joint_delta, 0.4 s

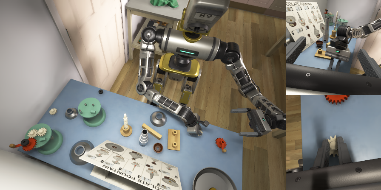R joints 45 -4 -62 79 -124 68 -27, 398 200 26, 0 63 -77, 100 1 0, 18. L joints 5 43 25 98 -53 90 -67, 393 307 235, 27 -96 -7, -96 -26 -8, 110. Torso joints 383. Base. Camera 791 -78 926, -51 -11 -85, -27 96 4

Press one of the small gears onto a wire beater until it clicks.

R499583531665453559660483 B500500500
